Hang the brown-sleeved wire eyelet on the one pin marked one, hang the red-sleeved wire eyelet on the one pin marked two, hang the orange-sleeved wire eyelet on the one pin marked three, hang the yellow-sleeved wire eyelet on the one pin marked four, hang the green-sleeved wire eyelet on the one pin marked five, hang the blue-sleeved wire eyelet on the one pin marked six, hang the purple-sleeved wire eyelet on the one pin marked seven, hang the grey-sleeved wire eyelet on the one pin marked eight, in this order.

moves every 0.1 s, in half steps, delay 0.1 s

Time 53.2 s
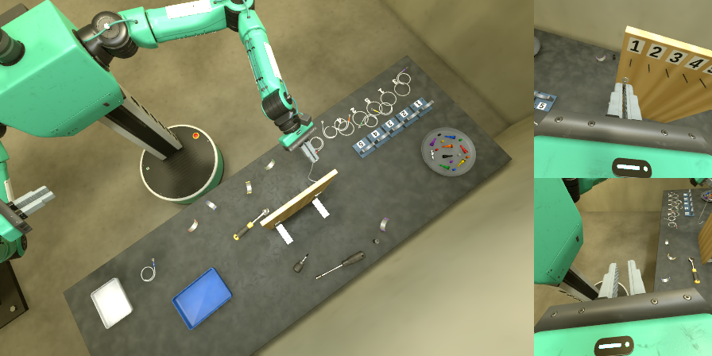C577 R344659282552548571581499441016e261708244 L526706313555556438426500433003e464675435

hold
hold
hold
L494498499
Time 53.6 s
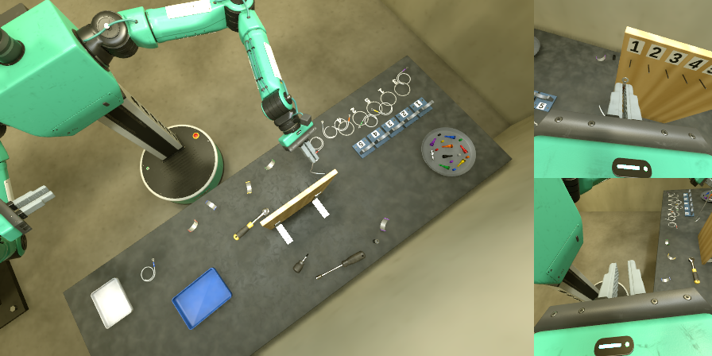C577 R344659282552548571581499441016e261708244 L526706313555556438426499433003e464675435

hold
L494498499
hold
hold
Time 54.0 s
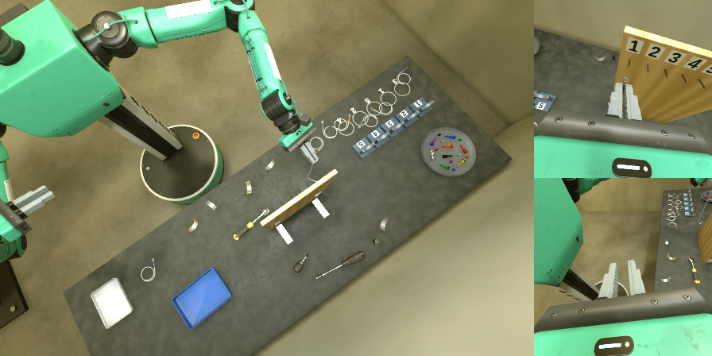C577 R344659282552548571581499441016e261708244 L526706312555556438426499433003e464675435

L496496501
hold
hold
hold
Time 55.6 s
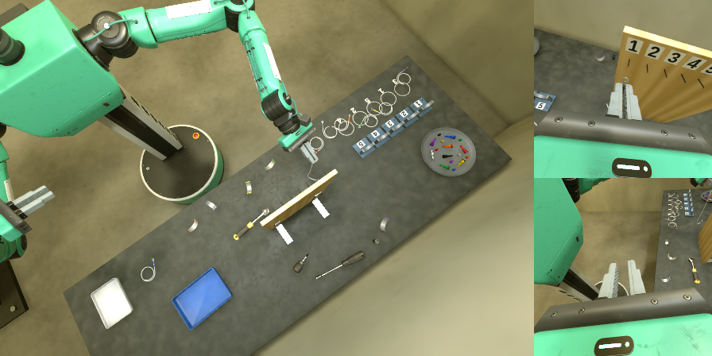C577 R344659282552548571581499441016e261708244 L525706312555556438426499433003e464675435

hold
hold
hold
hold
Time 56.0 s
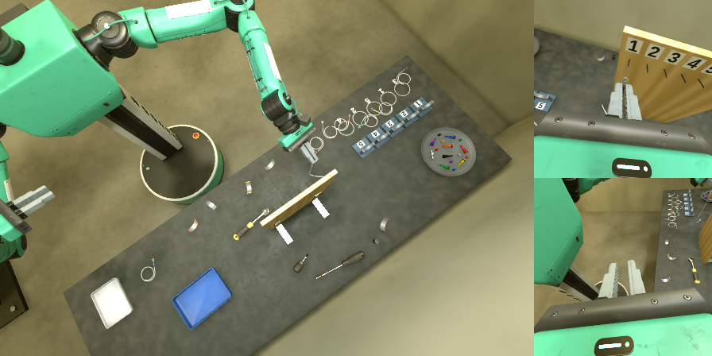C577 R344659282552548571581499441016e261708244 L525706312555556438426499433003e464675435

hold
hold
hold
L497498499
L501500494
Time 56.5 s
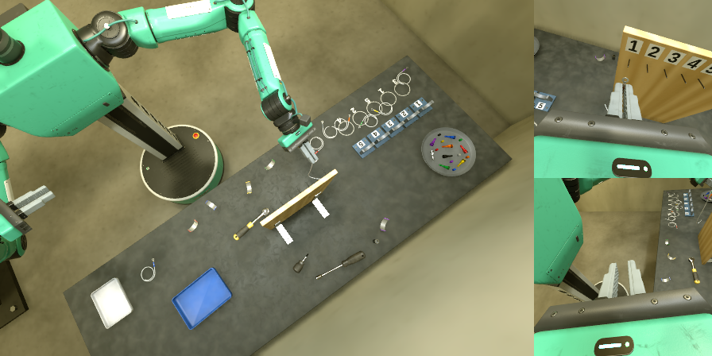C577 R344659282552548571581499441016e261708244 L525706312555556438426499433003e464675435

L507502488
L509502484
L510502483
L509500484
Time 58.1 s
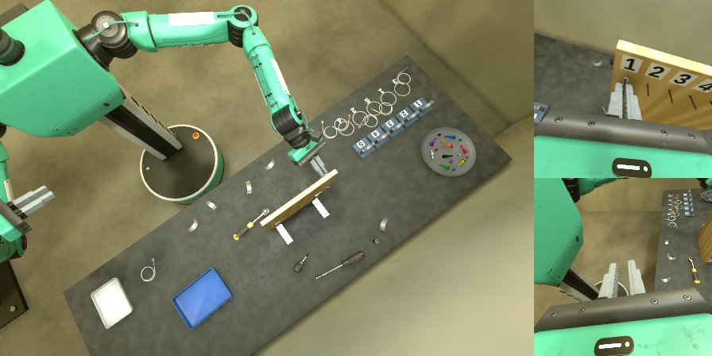C577 R344659282552548571581499441016e261708244 L533710302555556438426499433003e466678422

hold
hold
hold
L497496502
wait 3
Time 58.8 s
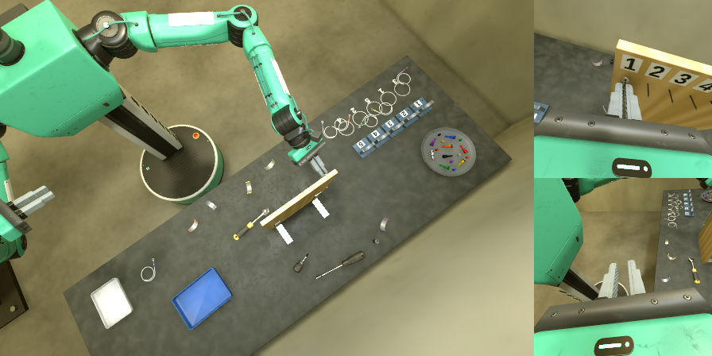C577 R344659282552548571581499441016e261708244 L533710302555556438426499433003e466678422

L497498502500500500515
L497498502500500500512
hold
hold
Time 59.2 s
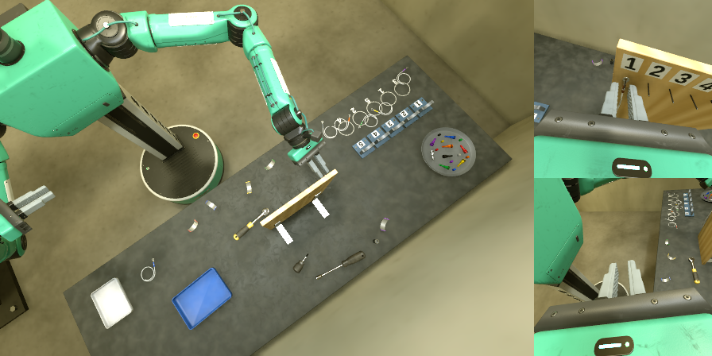C577 R344659282552548571581499441016e261708244 L533710302555556438426499433015e466678423

L491492508
L481486525
L463482542
L445480554501502502500
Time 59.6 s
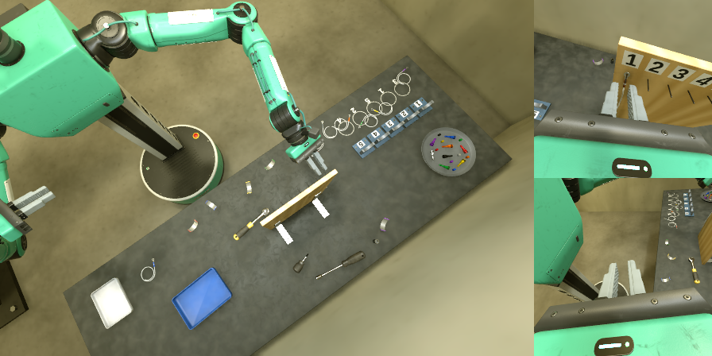C577 R344659282552548571581499441016e261708244 L531708305555556438426499433015e466677425

L422494548498494516500
L394520529492482542500
L390540505484468562500
L408544490478456571500
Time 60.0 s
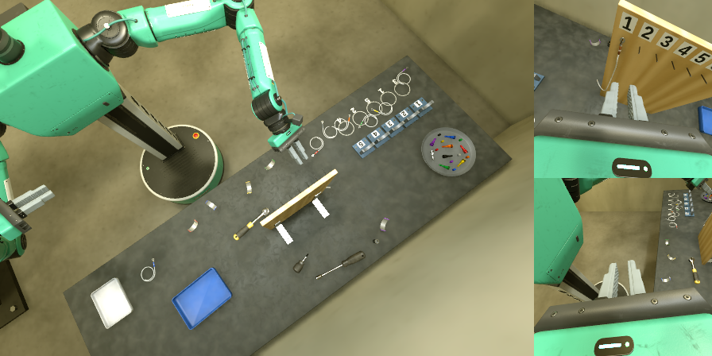C577 R343659282552548571581499441016e261708244 L513709314549563440433483428015e464674436

L427542485474448571500
L435538486475444570500
L436534488478442568500
L438532487480440567500
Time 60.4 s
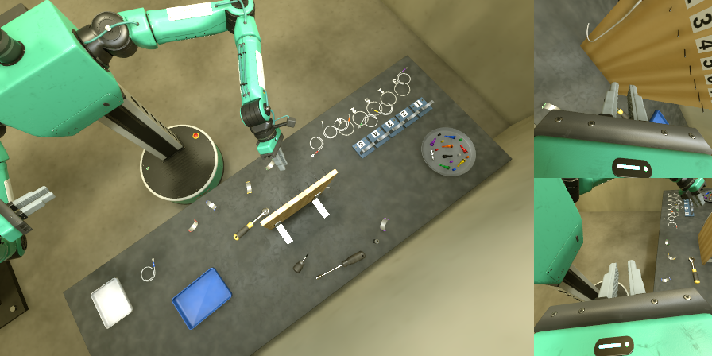C577 R344659282552548571581499441016e261708244 L498718311536574444482446418015e464678434

L438532487485436566500e504520471
L438532487486436565500e505516468
L441532487489434563500
L439534488491432562500
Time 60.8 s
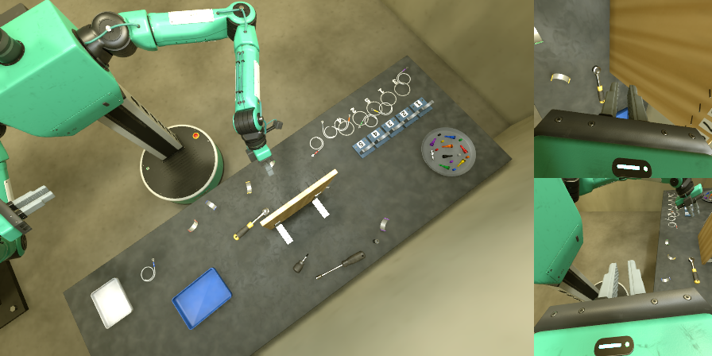C577 R343659282552548571581499441016e261708244 L486725308525582449545443431015e464682429

L439532488494430562500
L439532488497430560500
L439532488501428558500
L439532488504428555500
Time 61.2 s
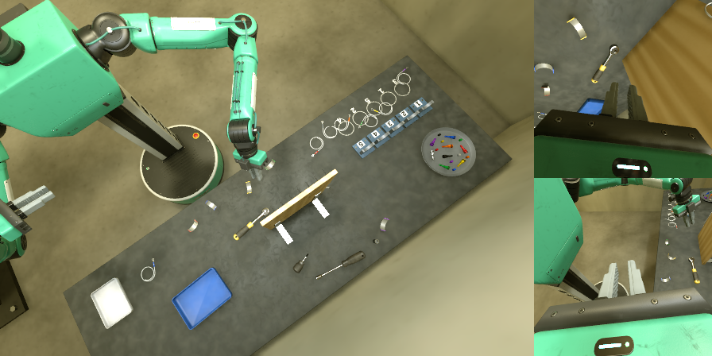C577 R343659282552548571581499441016e261708244 L474733305512588455591472469015e464687424

L439532488506426554500
L439532488507426553500
L439532488510424551500
L439532488515424550500e492532460
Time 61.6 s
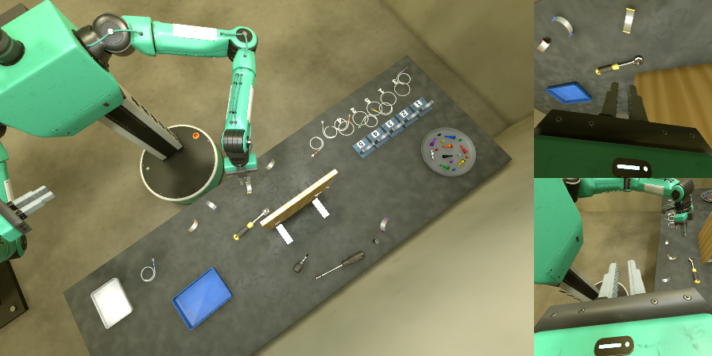C577 R343659282552548571581499441016e261708244 L461740302499592462597510522015e463694417

L444530489516428545500e491528462
L453528491516436538500e491526470
L462524494513450530500
L473516496510464522500
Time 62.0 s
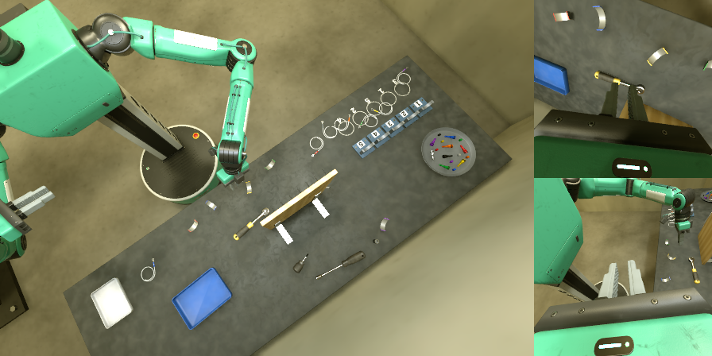C577 R343659282552548571581499441016e261708244 L451747300488594469568530567015e462700410

L484508498506478513500
hold
hold
hold
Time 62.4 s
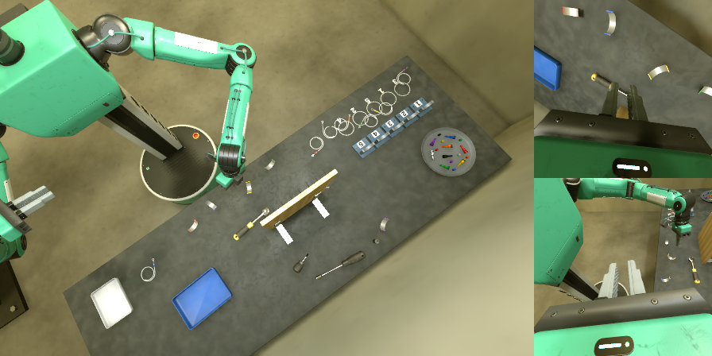C577 R343659282552548571581499441016e261708244 L448748299485594471556533576015e461703408

L498498501500500500500
hold
B501504500
B502512500
B503522500
B504531499
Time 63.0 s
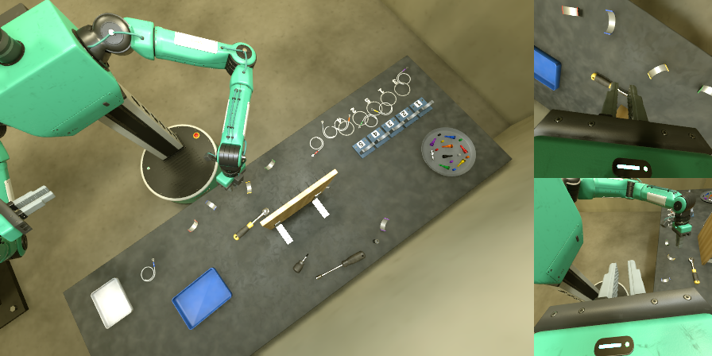C577 R344659282552547571581499441016e263708245 L449748299485595471556532576015e462703409

B505540499
B506547499
B507553500
B508558499
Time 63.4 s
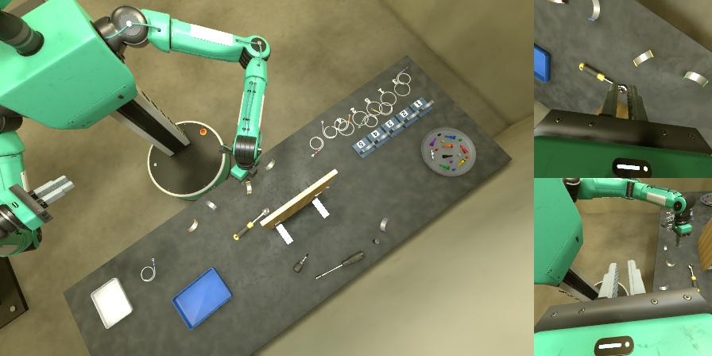C577 R359659290552547571581499441016e277708253 L463748307485594471556532576015e476703416

B509564499
B509568499
B509571499
B509572499
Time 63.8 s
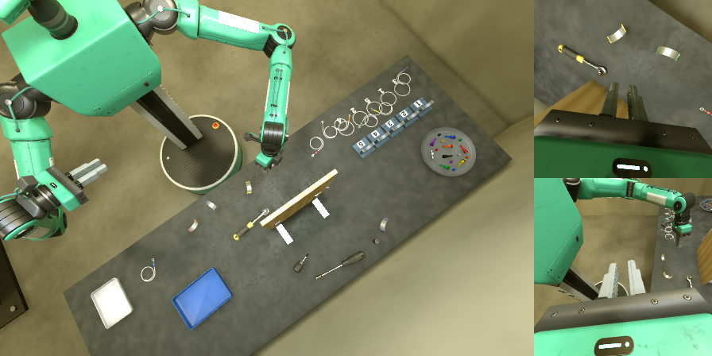C577 R381659302552547571581499441016e299708265 L486748318485595471556532576015e500703428

B510572499
B510572499
B509570499
B508566499
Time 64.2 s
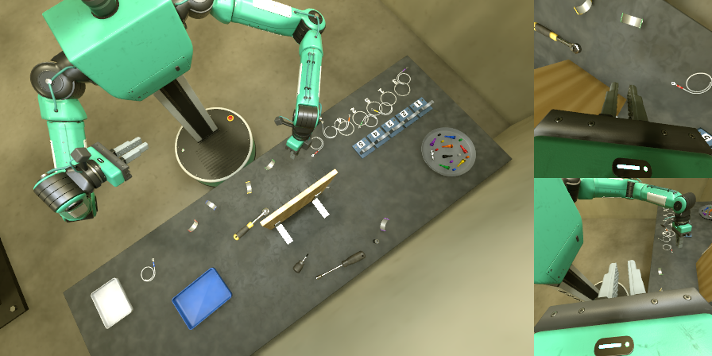C577 R409659316553548571580499441016e326708279 L513748332485594471556533576015e527703441

B508560500
B508556500
B507549499
B506541499
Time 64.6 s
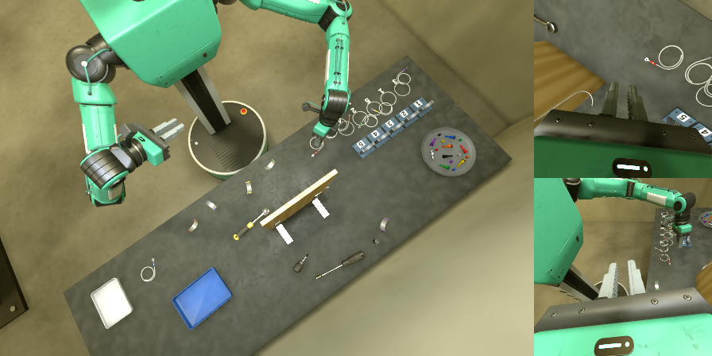C577 R432659329553548570580499441016e349708291 L537749345484594471557533576015e550703453

B505534500
B503525500
B502516500
hold
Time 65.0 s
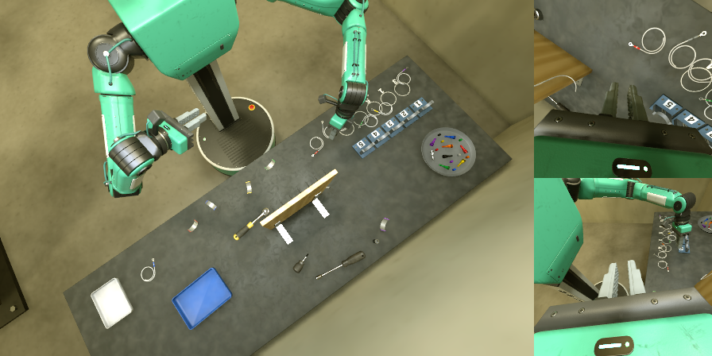C577 R445659335553548570580499440016e362708298 L550749351484594471557533576015e563703460

hold
hold
L486516497502494503500 B500500500
L476536497505486507500
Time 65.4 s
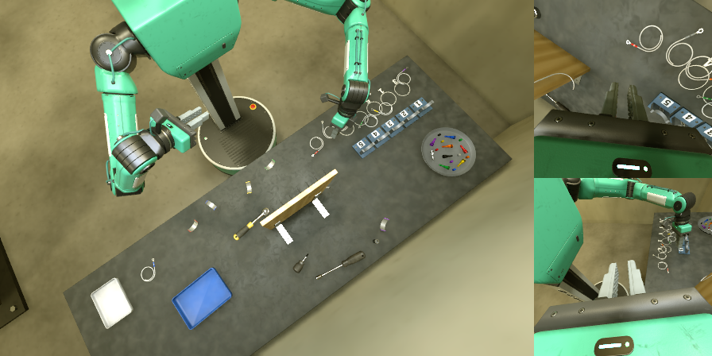C577 R446659335553547570580499440016e363708299 L551748351485594471557533576015e565703460

L468550496509462516500
L467554494514440524500
L464558494521426530500
L465560492523422530500
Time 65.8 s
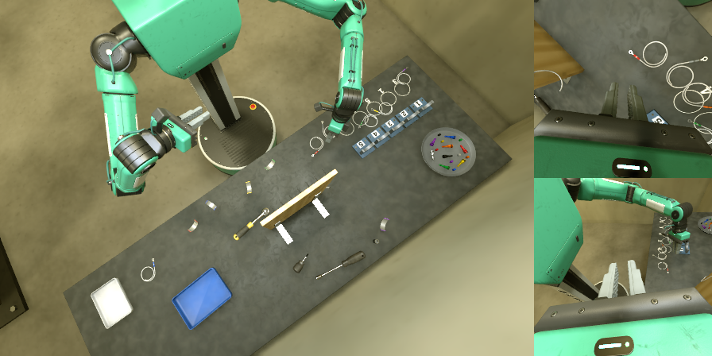C577 R447659336553548570580499440016e363708299 L545758350482594473532532589015e562709458

L468560496522420528500
L473562497524420527500
L476560497523422526500e474536484
L481560497520428522500e475532486
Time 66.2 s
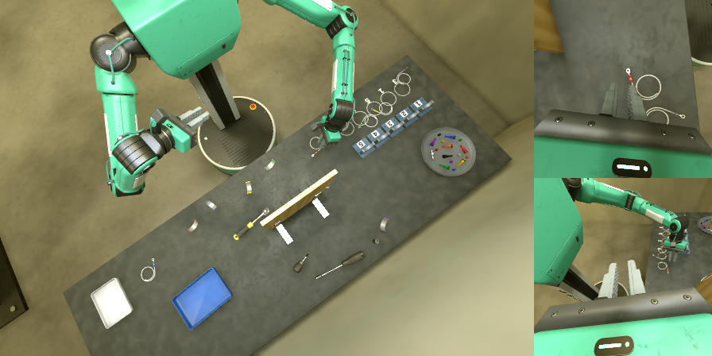C577 R446659336553548570580499440016e363708299 L539771349476594477472516595015e556718455

L484560499515446514500
L487558499510466508500
L493550500505482504500
L497538500
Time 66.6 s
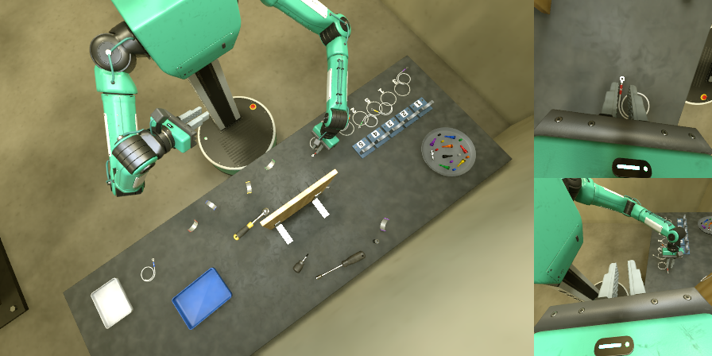C577 R446659336553548570580499440016e363708299 L535784348475594478436501577015e551724453

L498520501
hold
hold
hold
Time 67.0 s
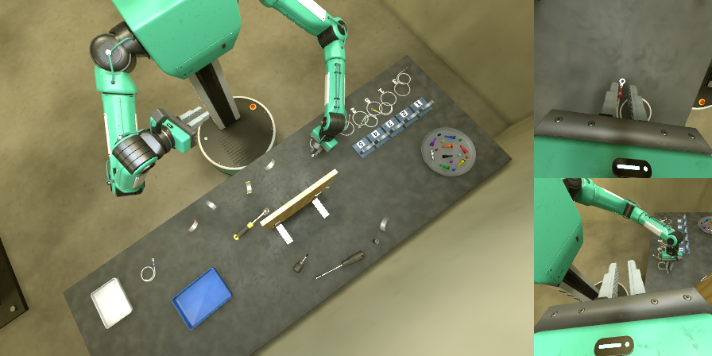C577 R446659336553548570580499440016e363708299 L535790348475594478433500575015e550726453

hold
L501498502
hold
L501498502
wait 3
L500500503
L501504502
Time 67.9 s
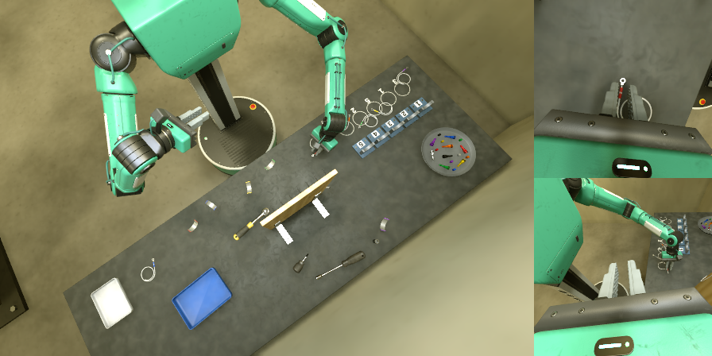C577 R446659336553548570580499440016e363708299 L535789348475594478434500575015e550726453

L502508503499502498500
L502510503
L503510505
L500508503
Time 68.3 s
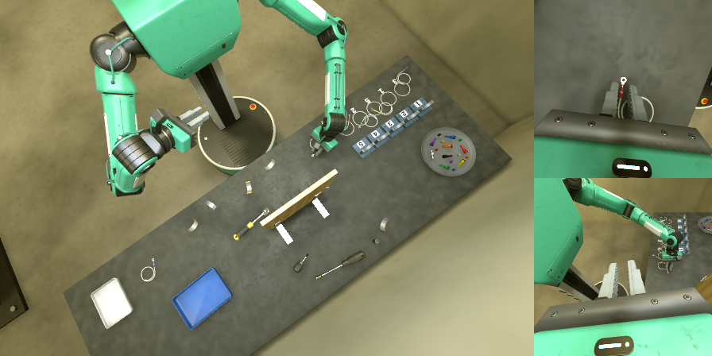C577 R446659336553548570580499440016e363708299 L536791348475594478434500575015e549727453

L498508501
L498506501
L498506501
L498504501498500501500
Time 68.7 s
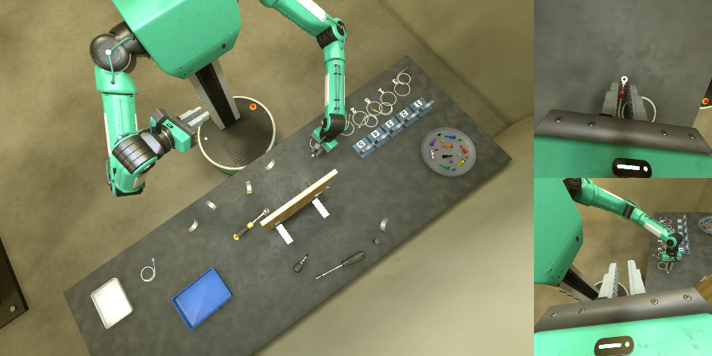C577 R446659336553548570580499440016e363708299 L536793348475594478434500575015e549727453

L498504501
L500504503
L498504501
L498504501
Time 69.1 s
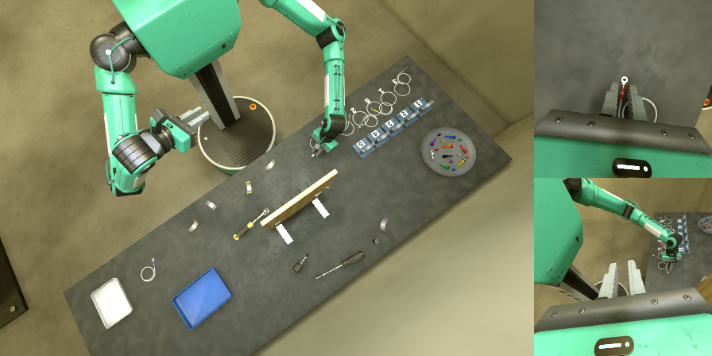C577 R446659336553548570580499440016e363708299 L536794348474594477434501575015e549728453

L498504501
L498498501
hold
hold
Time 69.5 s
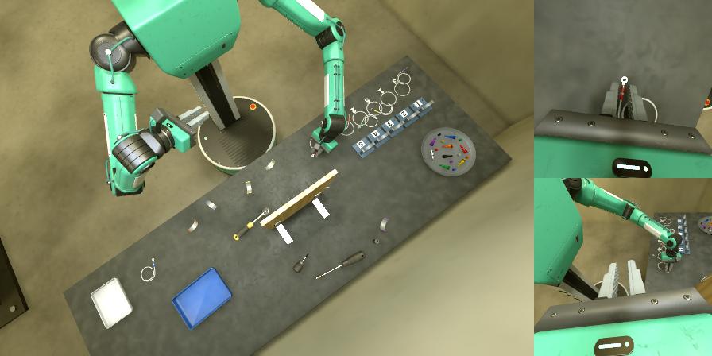C577 R446659336553548570580499440016e363708299 L536795348475594477434501575015e548728453

hold
hold
L500498503
L500498503500500500484
hold
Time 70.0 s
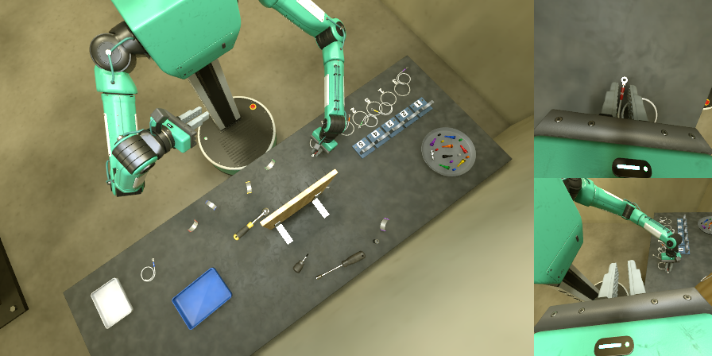C577 R446659336553547570580499440016e363708299 L536795348475594477434501575015e548728453

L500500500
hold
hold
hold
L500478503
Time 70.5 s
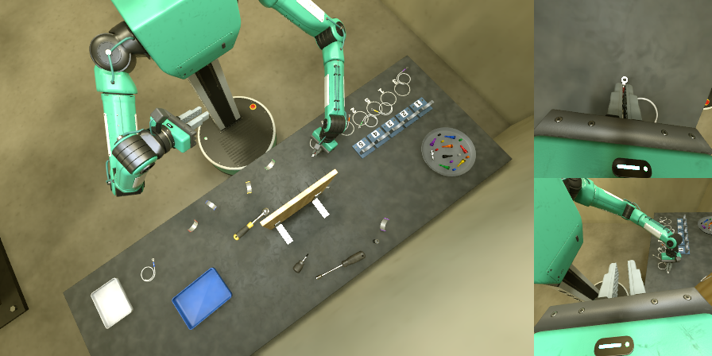C577 R446659336553548570580499440016e363708299 L536795348474594477434500575003e548728453

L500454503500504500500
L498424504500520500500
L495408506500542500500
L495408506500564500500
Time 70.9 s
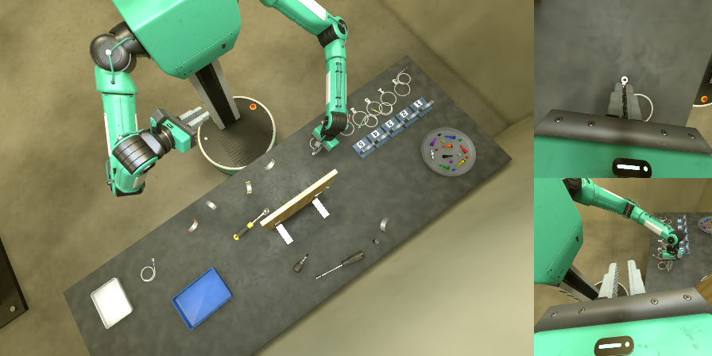C577 R446659336553547570580499440016e363708299 L536787349473594479439500579004e551725453

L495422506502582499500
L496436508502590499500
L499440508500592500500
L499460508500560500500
